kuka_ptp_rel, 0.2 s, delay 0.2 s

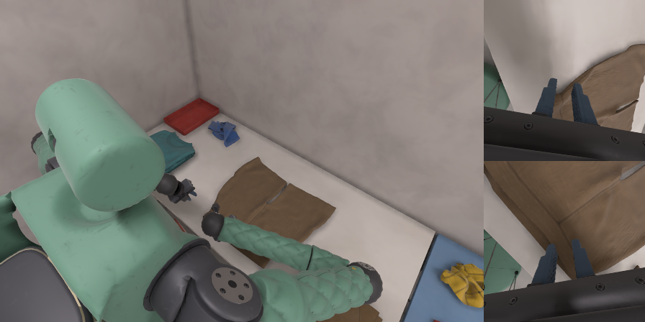R joints 51 25 -104 134 17 -104 35, 402 35 110, 47 -1 -88, 84 -31 45, 24. L joints -4 70 -45 144 10 -71 144, 404 306 110, 47 0 -88, 84 -32 45, 24. Torso joints 862. Base. Camera 17 -349 1124, 51 45 -73, 66 -75 0

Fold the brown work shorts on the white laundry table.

R: PTP_REL {A1 -1.45, A2 -1.20, A3 2.03, A4 -1.09, A5 0.74, A6 -0.82, A7 2.51}
R: GRIP(28.5)
L: PTP_REL {A1 3.47, A2 0.05, A3 0.29, A4 -1.93, A5 4.67, A6 0.79, A7 -6.40}
L: GRIP(30.0)
